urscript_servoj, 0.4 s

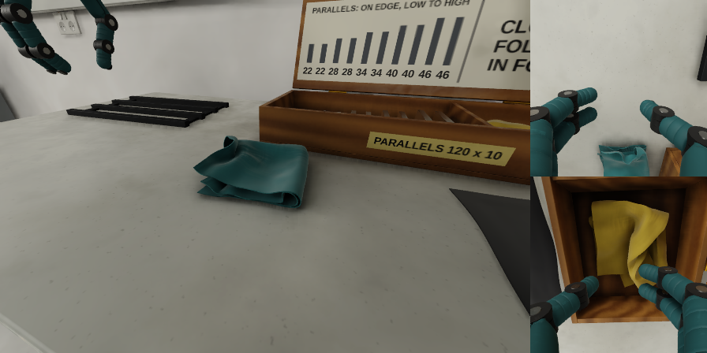R joints 104 54 -74 60 96 -93 28, 627 -252 119, 0 2 -100, 100 1 0, 42, tips 0 -30 146, 12 29 147, -12 29 147. L joints 140 102 -121 115 -74 81 34, 406 390 145, 1 0 -100, 100 0 1, 44, tips 0 31 145, 12 -30 146, -12 -31 146. Torso joints 441. Base. Head 22 30. Camera 188 34 155, 80 32 -50, 37 -93 0
servoj([1.8129, 0.9341, -1.2844, 1.0410, 1.6700, -1.6197, 0.4962]) # right
rq_move(171) # right
set_thumb([0.000, -0.030, 0.146]) # right
set_index([0.012, 0.029, 0.147]) # right
set_middle([-0.012, 0.029, 0.147]) # right
servoj([2.4421, 1.7820, -2.1119, 2.0019, -1.2833, 1.4124, 0.5848]) # left
rq_move(165) # left
set_thumb([0.000, 0.031, 0.145]) # left
set_index([0.012, -0.030, 0.146]) # left
set_middle([-0.012, -0.031, 0.146]) # left
set_torso([0.441])
set_base([0.000, 0.000, 0.0000])
set_head([0.3840, 0.5222])

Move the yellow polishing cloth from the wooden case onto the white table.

servoj([1.8124, 0.9076, -1.2818, 0.8644, 1.6470, -1.6319, 0.3561]) # right
rq_move(174) # right
set_thumb([0.000, -0.029, 0.146]) # right
set_middle([-0.012, -0.030, 0.146]) # left
